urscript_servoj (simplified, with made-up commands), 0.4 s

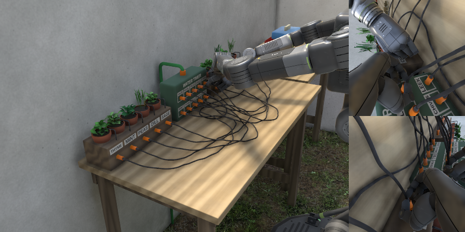R joints 66 38 -90 61 122 -26 -114, 637 -219 834, 67 -5 -74, -2 100 -9, 0, tips 18 34 106, 19 54 108, 6 43 73, -10 40 66, -22 39 59. L joints 70 2 -84 54 63 -33 -52, 636 -104 903, 67 5 -74, 3 100 9, 0, tips 18 -36 107, 19 -55 108, 6 -43 74, -10 -41 66, -22 -39 59. Torso joints 349. Base. Camera -141 1270 1524, 53 -73 -44, -83 -56 -6
right: servoj([1.1544, 0.6664, -1.5734, 1.0659, 2.1213, -0.4493, -1.9847])
right: rq_move(255)
right: set_thumb([0.018, 0.034, 0.106])
right: set_index([0.019, 0.054, 0.108])
right: set_middle([0.006, 0.043, 0.073])
right: set_ring([-0.010, 0.040, 0.066])
right: set_little([-0.022, 0.039, 0.059])
left: servoj([1.2170, 0.0374, -1.4575, 0.9450, 1.0963, -0.5736, -0.8990])
left: rq_move(255)
left: set_thumb([0.018, -0.036, 0.107])
left: set_index([0.019, -0.055, 0.108])
left: set_middle([0.006, -0.043, 0.074])
left: set_ring([-0.010, -0.041, 0.066])
left: set_little([-0.022, -0.039, 0.059])
set_torso([0.349])
set_base([0.000, 0.000, 0.0000])

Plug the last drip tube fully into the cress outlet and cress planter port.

right: servoj([1.1434, 0.6163, -1.5282, 0.9672, 2.1430, -0.5004, -2.0400])
right: set_thumb([0.019, 0.041, 0.103])
right: set_index([0.020, 0.048, 0.104])
right: set_middle([0.006, 0.043, 0.068])
right: set_ring([-0.010, 0.040, 0.062])
right: set_little([-0.021, 0.040, 0.056])
left: servoj([1.2172, -0.0010, -1.4374, 0.8400, 1.1855, -0.5586, -1.0221])
left: set_thumb([0.019, -0.046, 0.100])
left: set_index([0.021, -0.044, 0.101])
left: set_middle([0.006, -0.043, 0.070])
left: set_ring([-0.010, -0.041, 0.063])
left: set_little([-0.020, -0.040, 0.055])
set_base([0.000, 0.000, -0.0006])
